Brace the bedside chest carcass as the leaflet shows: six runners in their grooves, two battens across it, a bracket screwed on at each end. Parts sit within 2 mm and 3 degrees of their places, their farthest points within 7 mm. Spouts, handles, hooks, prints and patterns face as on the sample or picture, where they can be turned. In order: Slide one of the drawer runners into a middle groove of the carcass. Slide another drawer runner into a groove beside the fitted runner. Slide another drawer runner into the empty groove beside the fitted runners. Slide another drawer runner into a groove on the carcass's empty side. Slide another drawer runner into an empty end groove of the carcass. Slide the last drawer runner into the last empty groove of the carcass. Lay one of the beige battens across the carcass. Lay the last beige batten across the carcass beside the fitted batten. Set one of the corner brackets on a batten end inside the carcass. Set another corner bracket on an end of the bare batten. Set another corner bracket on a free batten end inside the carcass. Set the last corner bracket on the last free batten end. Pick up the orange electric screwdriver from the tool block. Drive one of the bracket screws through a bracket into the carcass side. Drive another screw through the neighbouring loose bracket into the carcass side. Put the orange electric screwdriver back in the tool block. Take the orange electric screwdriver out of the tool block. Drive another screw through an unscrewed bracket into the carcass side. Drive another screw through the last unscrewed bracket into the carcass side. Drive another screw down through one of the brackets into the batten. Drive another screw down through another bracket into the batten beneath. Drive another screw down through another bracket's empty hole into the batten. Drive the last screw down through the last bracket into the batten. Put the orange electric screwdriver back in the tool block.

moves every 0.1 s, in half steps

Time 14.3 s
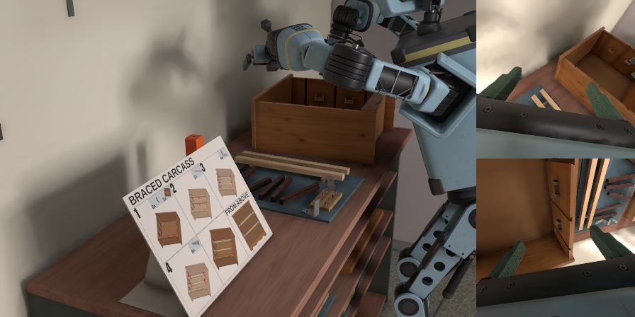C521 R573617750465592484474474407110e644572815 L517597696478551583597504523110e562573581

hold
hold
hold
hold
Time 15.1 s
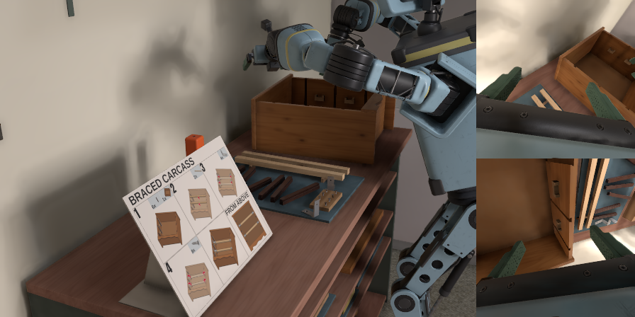C521 R573617749465592484474474407110e644572815 L517597695478551583597505523110e562573581

L496532482484508505460
L491560469473514511460
L489584453459522516460
L486604439447528517500e491510509
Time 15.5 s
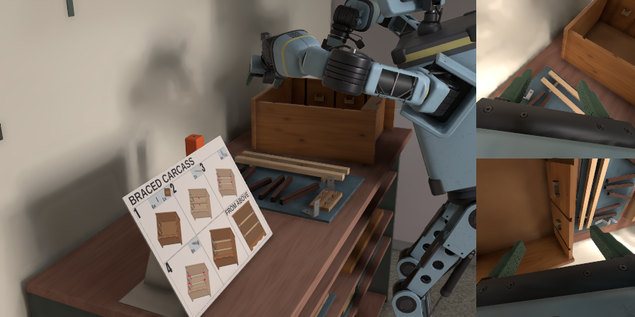C521 R573617749465592484474474407110e644572815 L516612687483569570598518507070e561575580

L483618431441534518500e490502517
L483624429441540514500
L485622427441542510500
L485618425442544507500
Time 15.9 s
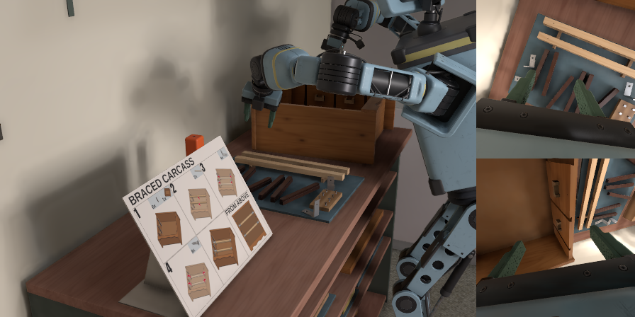C521 R573617749465592484474474407110e644572815 L512639671492592538592521467066e558578585

L485616427444544503500e476514542
L486610435450540499500e476516546
L487596445460534498500e478522542
L490574463472526499500
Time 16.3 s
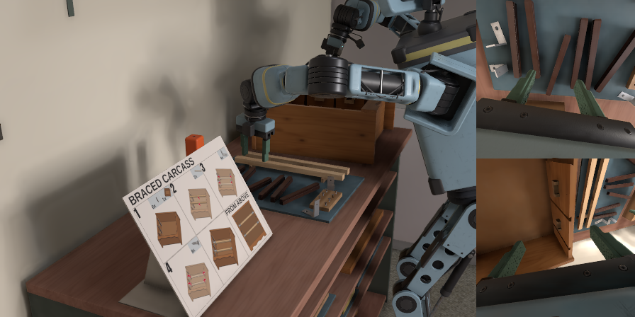C521 R573617749465592484474474407110e644571815 L509662657499600506578504438066e553582594

L496556476482516498500
L497526490
L500510496
hold
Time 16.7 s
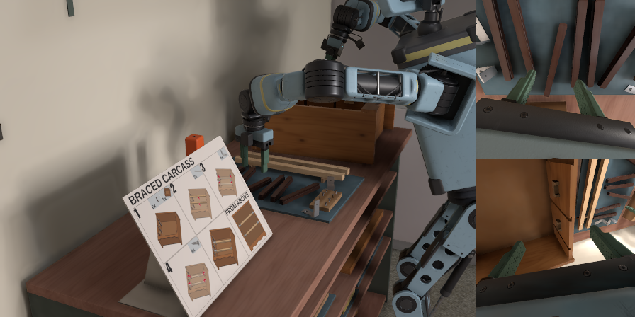C521 R573617749465592484474474407110e644572815 L509668655500600500575500434066e551585597

hold
L500500502
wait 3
L500506500498500500463
L498516500
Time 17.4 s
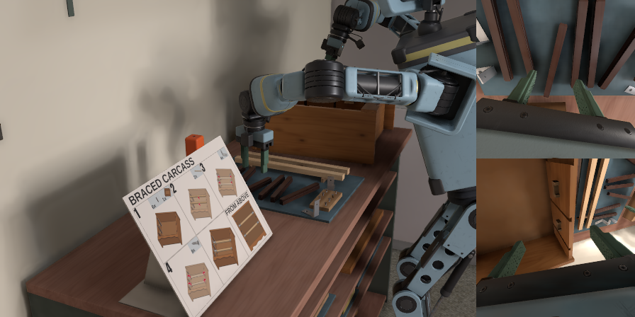C521 R573617749465592484474474407110e644572815 L509669655500600500575500434056e551585597

L496528502
L496538504
L496548504500502502500
L496552502
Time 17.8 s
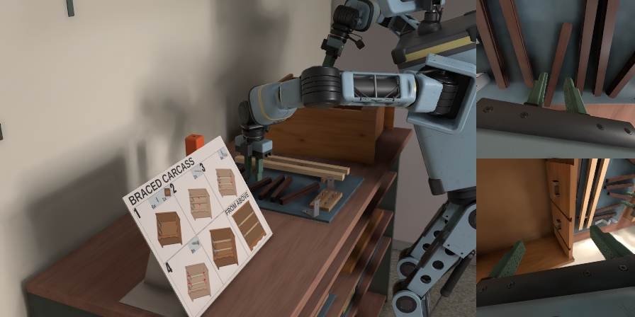C521 R573617749465592484474474407110e644572815 L508678656500600500575500434029e550589600

L498546500
L498536500
L500522500
L500514500e499500506
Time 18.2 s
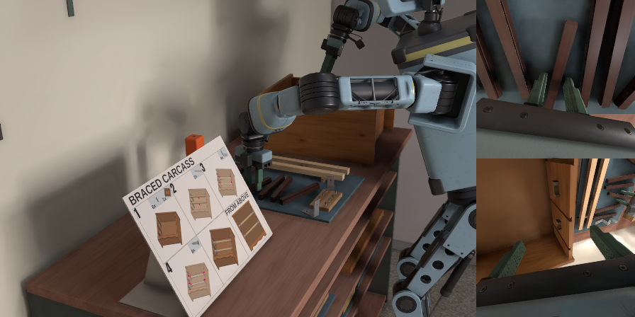C521 R573617749465592484474474407110e644572815 L508685656500600500575500434029e549594601

hold
hold
hold
L502500500500500500471
hold
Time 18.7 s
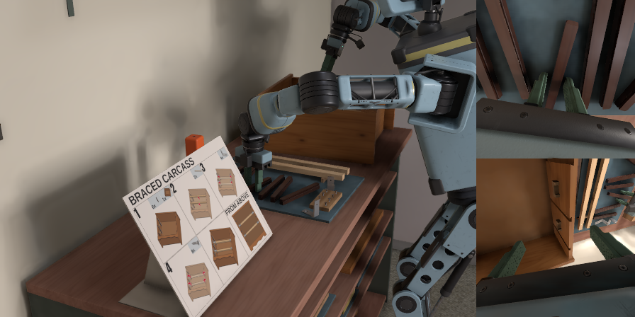C521 R573617749465592484474474407110e644572815 L508685656499600500575500434024e549593602

L500500500
hold
hold
hold
R498496498494506497500 L500492500
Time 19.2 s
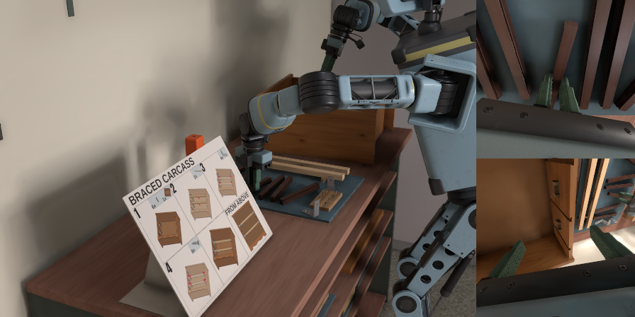C521 R573617749465592484474474407110e644572815 L508685656499600500575500434013e549593602

R496488496485514489460 L502482502502498500500
R493478493472526481460 L511466513504496500500
R491470489461538472460 L525452526508492499500
R489462487454548462460 L540436544516484498500
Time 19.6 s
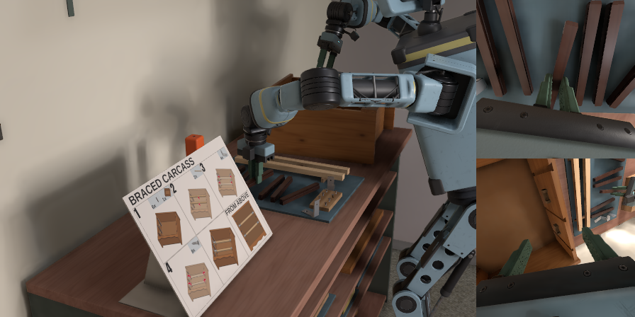C521 R572612747474592472453462421079e643572814 L511678659499600503577502436013e550590600

R487456487451552454465 L556426559522478498500
R485454485453554448500e479494488 L567422570526476498500
R485454485454552442500e477492486 L573422575528474495500e513462487
R486456483460548441500 L576422579527472493500e512460495
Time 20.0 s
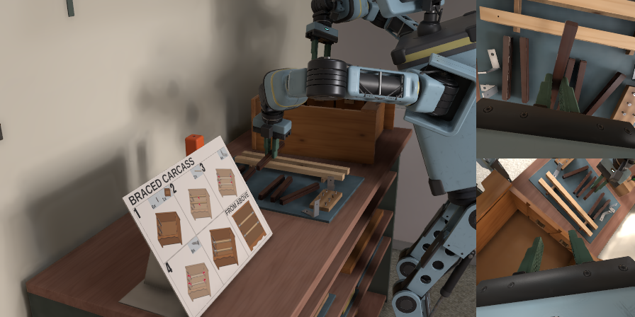C521 R569603744492584446413468463044e638572812 L525661674499598521587511453013e552582595

R488462483466540443500 L574418581529472493500e512464495
R490476483473530452500 L576422579529474493500e510466499
R493484485481522466500 L574418579529474491500
R497496488490512481500 L576418579529474489500
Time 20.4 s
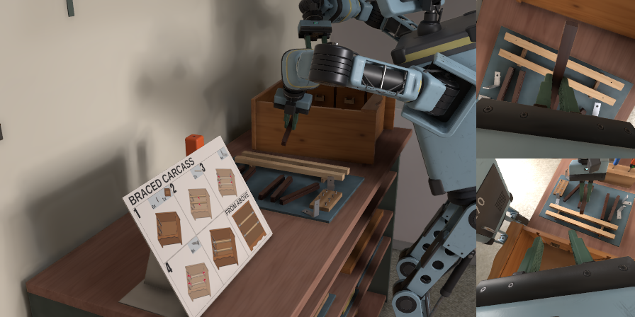C521 R567596740505572431401497490044e633572810 L541643692497591541596515475013e555574595

R499502492 L576418581529474487500
L574418579529476487500e511454527
R500502500500500500500 L574420577529478485500
R500500500 L569426572527480485500
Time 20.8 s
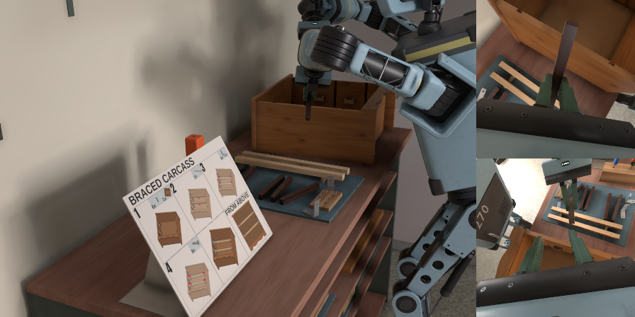C521 R567597739506571430400500492044e632572809 L558625709496580559600509496013e557564602

L560436563525482486500
L543450546519486490500
L527468530511490493500
R500500500 L513484515
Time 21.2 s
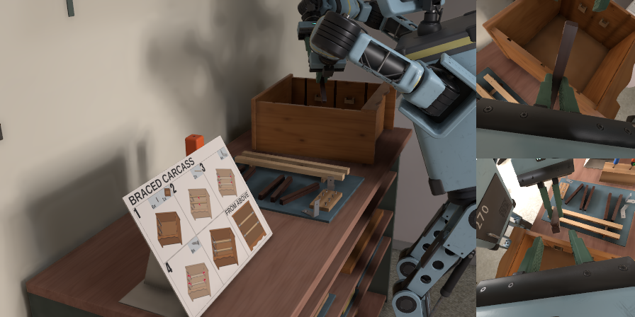C521 R567597739506571430400500492044e632572809 L568614720495572569600501507013e559558608

L504496504502500500500
L500500500502500500500
hold
hold
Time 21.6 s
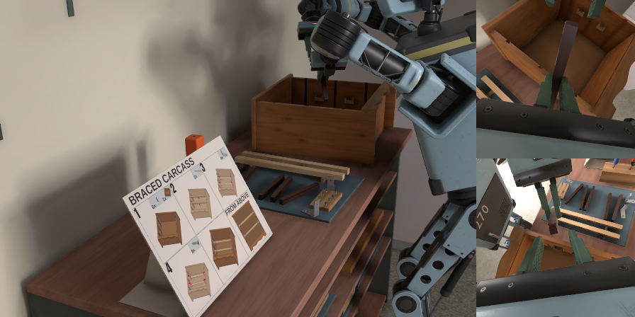C521 R567597739506571430400500492044e632572810 L568613720495571570600500508013e559558608

R502504498500500500488
R503508492502500500500
R502516484
R502522478502502500500
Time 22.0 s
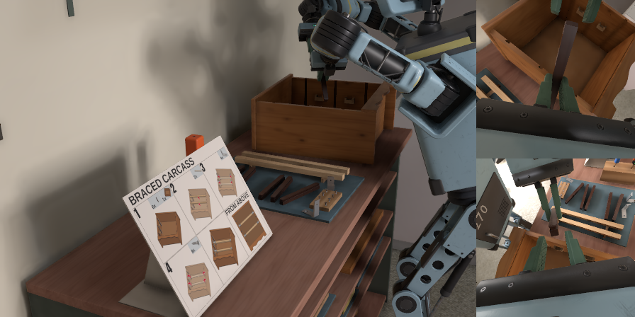C521 R567598737506571430400500492032e632573809 L568613720495571570600500508013e559558608

R504528474502502500500
R504528474502500500500
R502524480
R501516486
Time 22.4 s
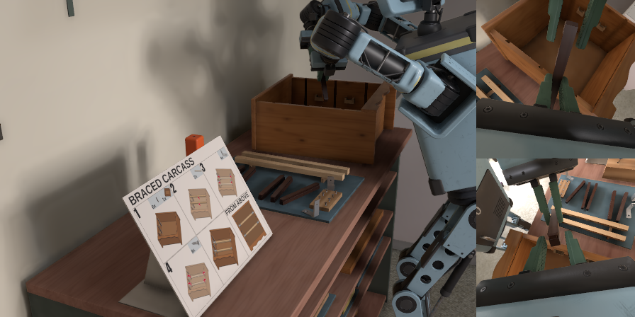C521 R568604732506572431400500492032e631574809 L568613720495571570600500508013e559558608

R501508492
R502502498
hold
hold
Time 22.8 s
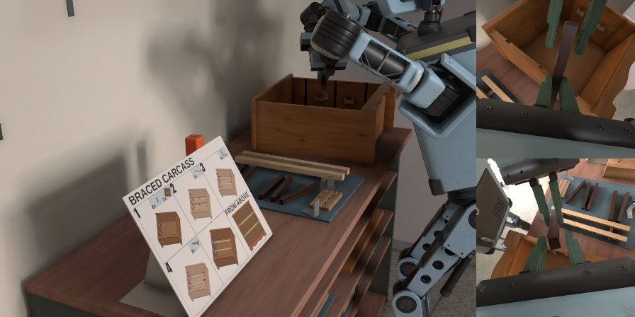C521 R568605731506572431400500492032e630574809 L568613720495571570600500508013e559558608

R500498500500500500468
hold
R500500500
hold
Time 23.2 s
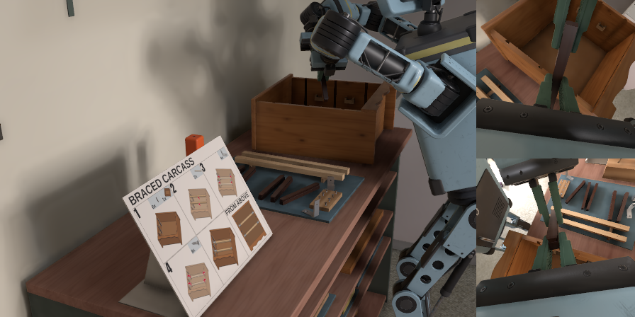C521 R568605731505572431400500493013e630574809 L568613720495571570600500507013e559558608

hold
hold
L498500500500500500521
hold
hold
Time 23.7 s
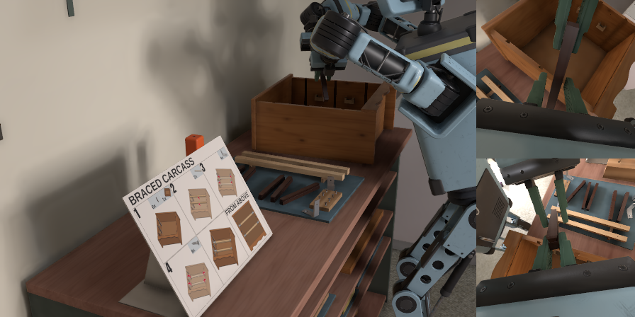C521 R568605731506572431400500492013e630574809 L568613720495571570600500507034e559558608

hold
L502496496
L501492492e509488491
R498498500502502500500 L498490480498502502500e508494479
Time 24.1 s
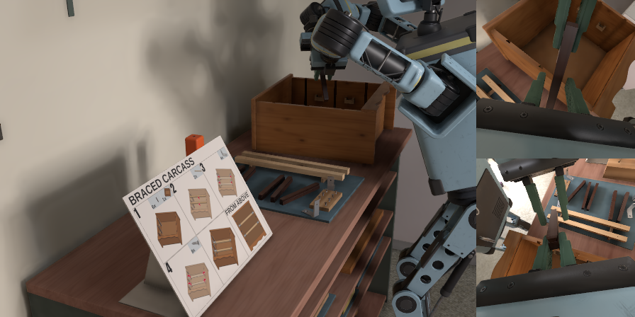C521 R568605731506572431400501493013e630574809 L568612719495571570600500507034e560557607

R498496504508504497500 L494494462494504505500e505506463
R495494509520510494500 L488510441487510507500e504516453
R492490517535518491500 L478532422479516512500e503524445
R488484525551528489500 L471554408473524515500e500536442
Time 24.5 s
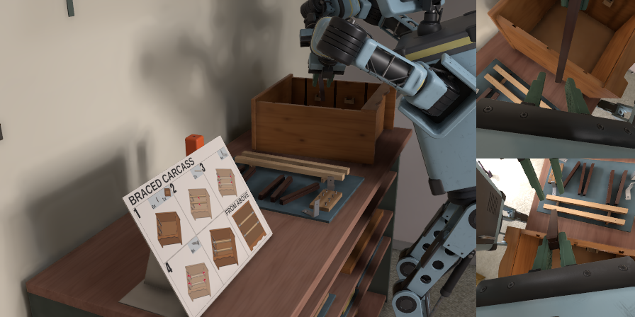C521 R566603734503584447400506504013e630568806 L565616705495578562600508497034e561560597

R487478533565536488500e494404434 L464568399467530517500e503536445
R487482537567538488500 L462580395465532517532
R487484535560536492500e486438435 L462580393465534517500
R491496527546528498500e482470458 L462582393463536516500
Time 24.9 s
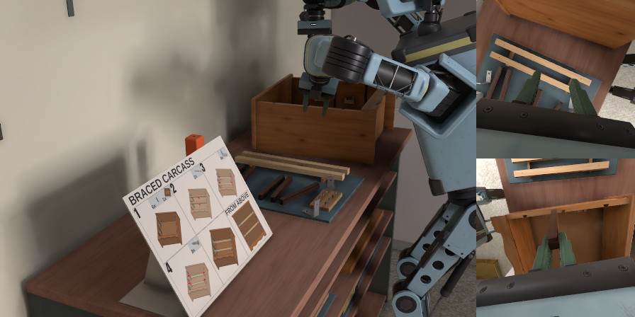C521 R564600742500599490406504534013e628550792 L557634681498591541594516469057e561569585

R496504516530516499500 L460580395463536512500
R497506510514508499500 L460578395465536509500
R498506504 L462580393465536507500e507528471
R500502500500500500500 L462576399466536505500e504526480
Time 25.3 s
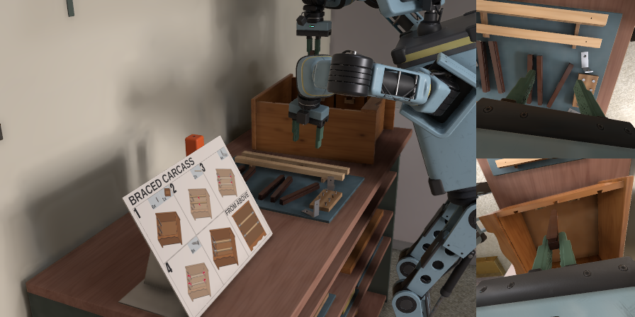C521 R563601744500600500408500540013e626548788 L548651658500599516580510441066e563577577

L465574411470532505500e498534482
L473566430478526502500e501542486
L484552453484518502500
L490532475490508503500
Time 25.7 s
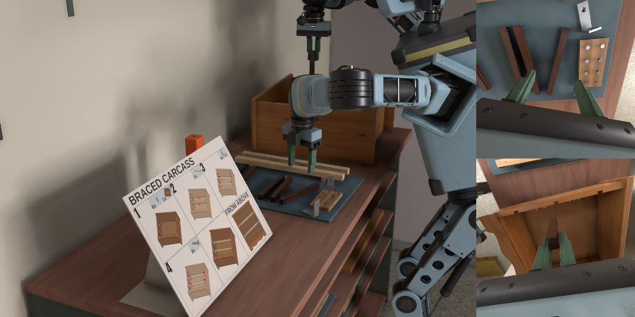C521 R563601743500600500408500540013e626549788 L544664644500600501569501427066e563584574

L495516490496502500500
L500506500
L500502502
hold
hold
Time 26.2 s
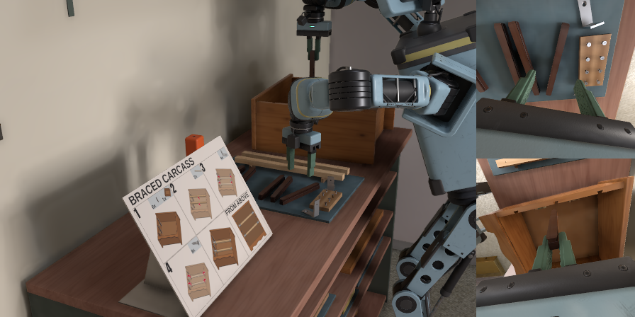C521 R563601744500600500408500540013e626549788 L543666644500600500568500427066e563585574

R498502498 L500506500500500500463
R495506494502500500500 L500514500e498516498
R491512491 L500528500e496526498
R487514489502502500500 L500540498e494524503
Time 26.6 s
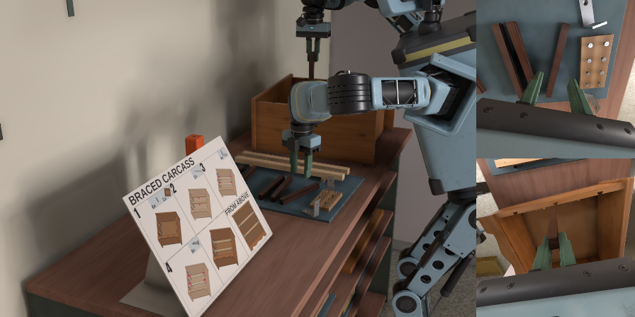C521 R562602742500600501408500540013e624549787 L543669644500600500568500427035e562588574

R487516489 L498550500e491524507
R489514491 L498554500e489524511
R493508495 L500550500
R498500498502500502500 L500542500
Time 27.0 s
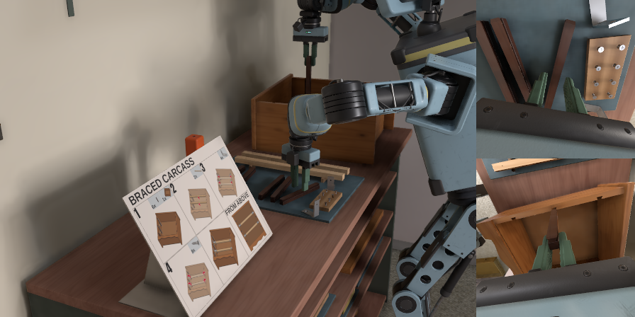C521 R560605741500600501409500540013e622549785 L543680644500600500568500427029e560593576

R500502500 L500534500
R500500500500500500500 L500520500
L500510500
hold
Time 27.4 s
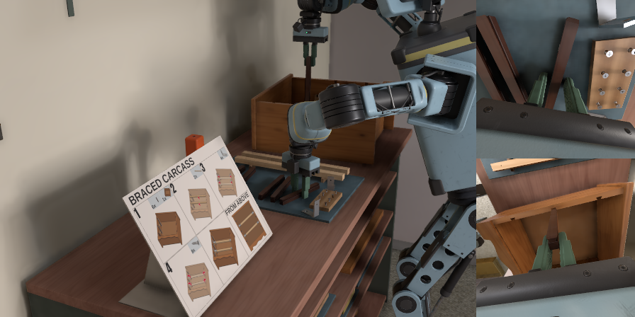C521 R560605741500600502409499540013e622549785 L543685644500600500569500427029e559596577

hold
hold
R500502498 L500500500500500502471
R500504498
R502506498
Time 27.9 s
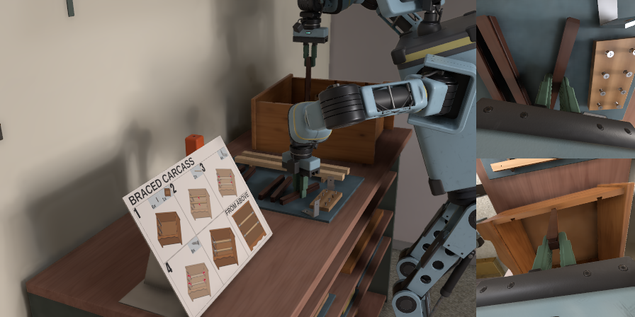C521 R560605740500600502409499540013e622549785 L543686644499600500569501427013e559596577

R502508500
R500510502
R500512502
R500516500
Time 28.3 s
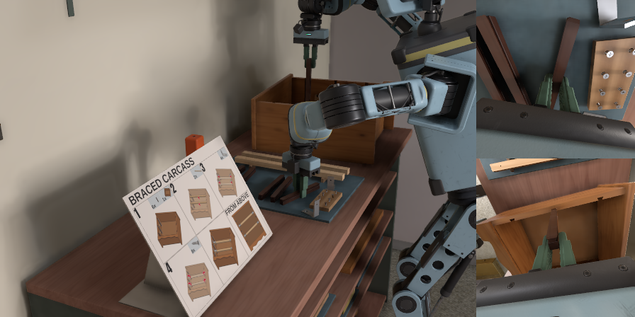C521 R560607740499600501409499541013e622550786 L543685644499600500569501427013e559596577

R500520500
R500522500
hold
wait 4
L496498500
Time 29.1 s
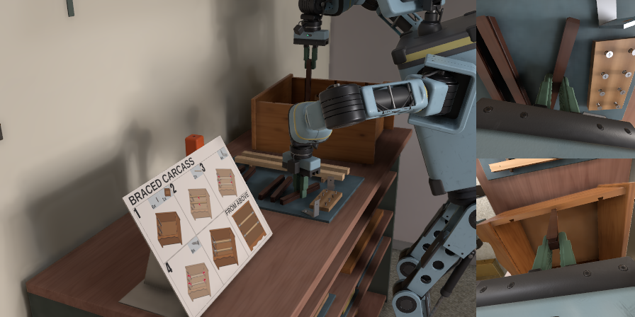C521 R560607740499600501409498541013e622550786 L543686644499600500568501427013e559596577

hold
hold
hold
R498522500
R498528500
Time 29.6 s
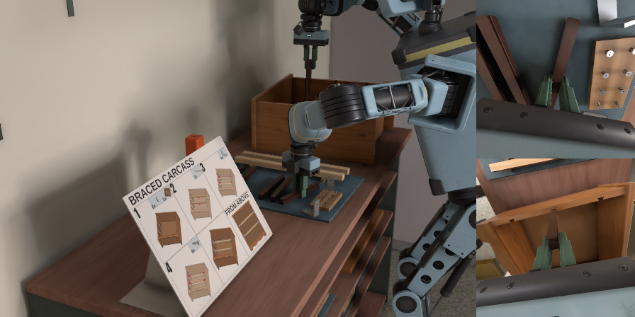C521 R560608740499600501409499541013e622550786 L543685644499600500569501427013e559596577

R500540500
R500552500
R500562500
R500566500e486518503
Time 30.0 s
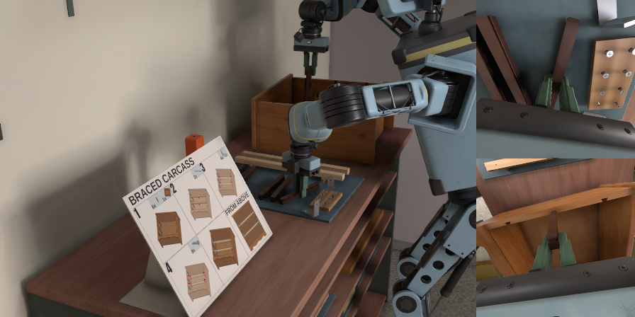C521 R560614740498600502409498541013e621552787 L543685644499600500569501427013e559596577

R500568500e486518503
R500568500e482520500
R500568500
R502568500
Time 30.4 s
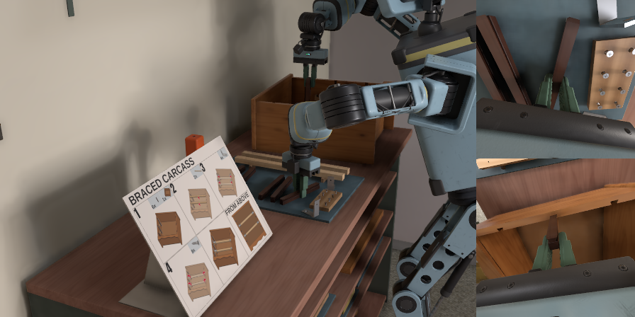C521 R560624740499600502409498541013e619555788 L543685644499600500569501427013e559596577

R502568500
R502572500
R502572500
R502570500
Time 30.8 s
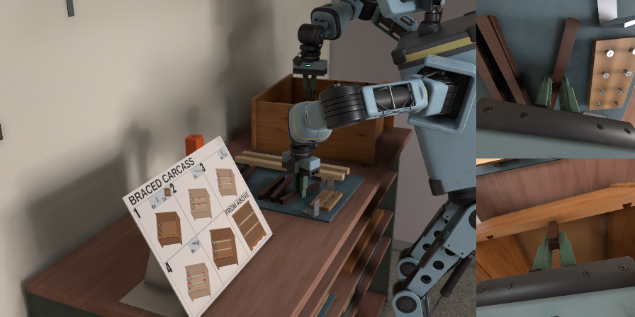C521 R559634740499600502409498541013e616559788 L543685644499600500569501427013e559596577

R504570500
R504570500
R504572500e482524498
R504570500e484522498
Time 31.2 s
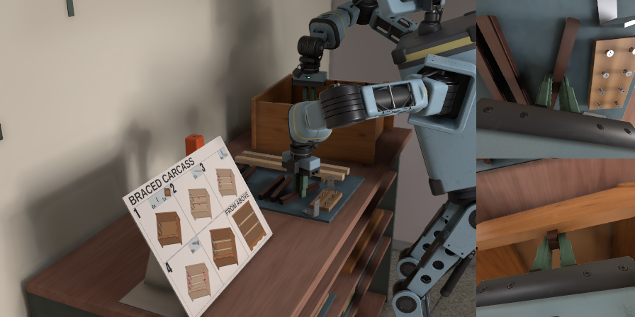C521 R559644740499600502409498541013e613563789 L543685644499600500569501427013e559595577

R504566500500500498500
R504564500
R504554500
R504546500
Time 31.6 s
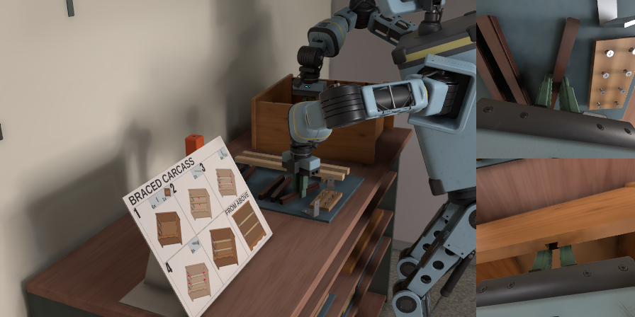C521 R559652740499600502409498541013e611567788 L543685644499600500568501427013e559595577

R504538500
hold
R504536500
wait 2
R504518500
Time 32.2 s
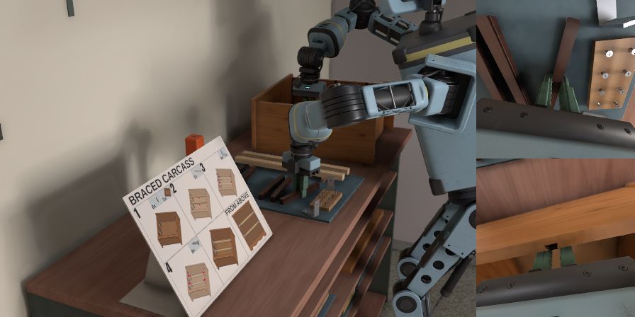C521 R559652740499600502409498541013e611567788 L543685644499600500569501427013e559595577

R502504500
R502500500
R502500500500500498515
L502500500
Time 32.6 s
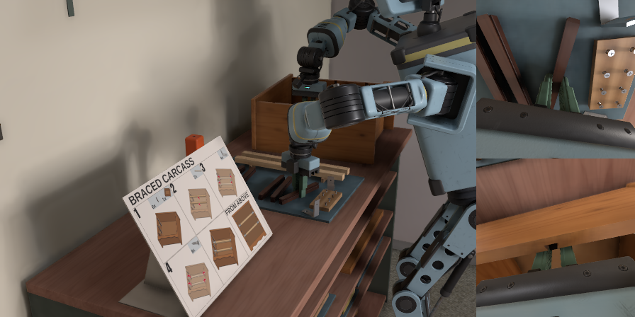C521 R559652740500600502409499541021e611567788 L543685644499600500569501427013e559595577

hold
hold
R498500500
R500488500 L500494500
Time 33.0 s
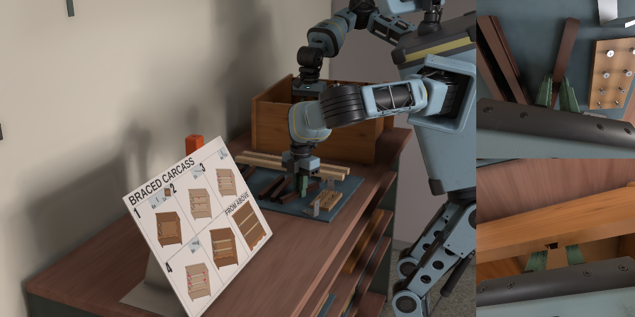C521 R559652740500600502409499541028e611567788 L543685644499600500569501427013e559595577

R500474500 L502484504502500498500
R500454502 L505464514506496497500
R502438504e520468500 L511448527510490497500
R502436504 L517428549518484496500
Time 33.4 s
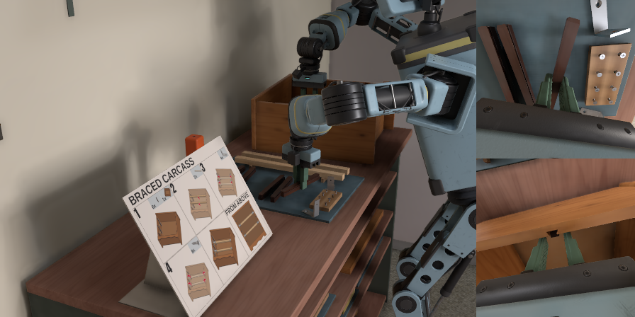C521 R560642741500600502409499541028e614563789 L544677647500600504571503430013e560593576

R500448504 L523414568526478494500e506472495
R500470502 L526406582531472489500e502472504
R500488500 L529402590533472487500e500476504
R500496500 L529400594535472487500e499474508
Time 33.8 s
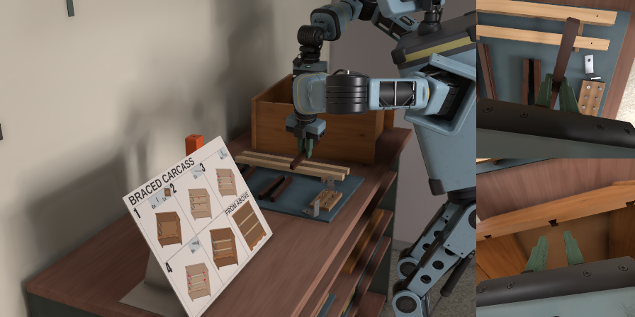C521 R560634741500600502409499541028e616559789 L549657664504596526584512447013e561587576

L531402591535472485500e496476516
L529400592535472483500e494474521
L529402590534472481500
L528400588532474479500
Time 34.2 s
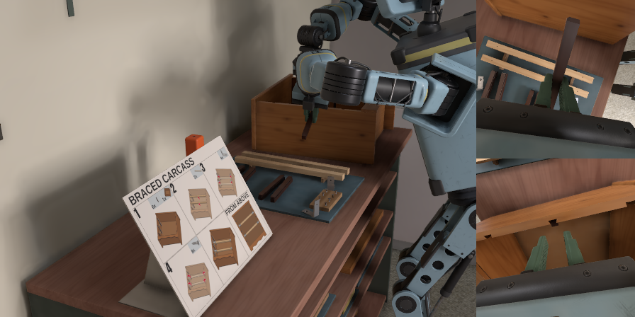C521 R560634741500600502409500541028e616560789 L555635684507586551595511470013e560581580

L528404584530478479500
L521422570526482481500
L515442553521486486500e498482516
L509464531513490491500
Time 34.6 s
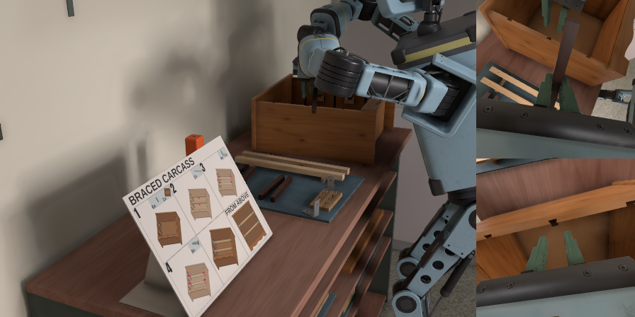C521 R560634741500600502409500541028e616559789 L560617700509573568599502485013e558577586

L505482514
R500502500 L502496504
L500498502502500500500
hold
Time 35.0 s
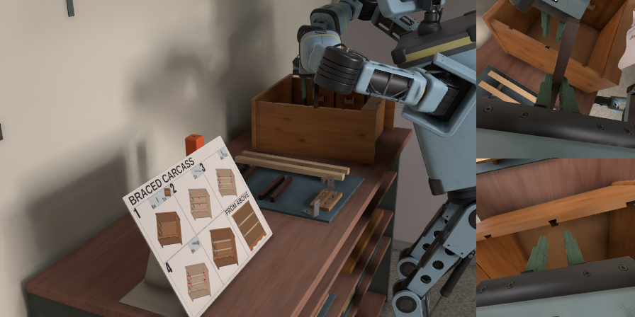C521 R560634741500600502409500541028e616559789 L561614702509571570599500487013e558576587

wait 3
L500502498
hold
L502502500
hold
